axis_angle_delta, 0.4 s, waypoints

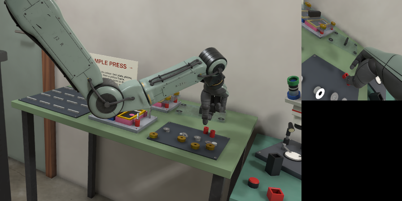R 518 -466 63, 2 1 -100, 98 -20 2, 16, tips 19 32 148, 21 81 150, 8 52 89, -13 48 80. Camera -491 -542 431, 91 27 -31, 31 -95 8

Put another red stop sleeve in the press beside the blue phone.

position: 0.1 -0.1 -3.5; rotation: -0.93 -0.24 0.29 0.3; gripper: 1.5; thumb: 0.0 0.0 0.1; index: 0.0 0.0 0.0; middle: 0.0 0.0 0.0; ring: 0.0 0.0 0.0
